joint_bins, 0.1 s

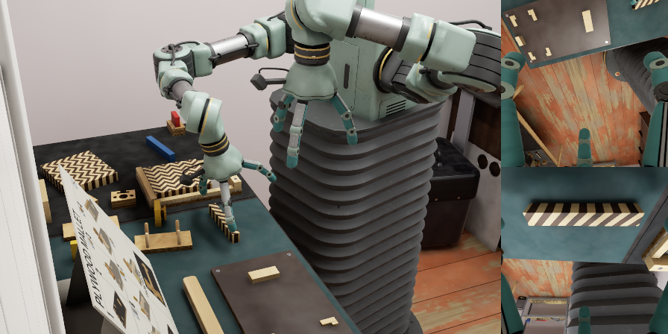R joints 86 8 -91 86 -110 106 -5, 426 44 62, -30 6 -95, -64 -75 15, 142, tips 0 -98 137, 84 49 137, -84 49 137. L joints 128 50 -102 98 -111 130 -88, 451 297 322, 0 0 -100, 0 -100 0, 142, tips 0 82 147, 71 -41 147, -71 -41 147. Torso joints 350. Base. Camera 1146 1043 812, -53 -70 -47, -80 60 0

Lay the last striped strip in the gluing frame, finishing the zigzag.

126 128 128 128 127 127 129 255 128 128 128 128 128 128 128 128 128 128 128 128 128 128 128 128 255 128 128 128 128 128 128 128 128 128 128 128 128 128
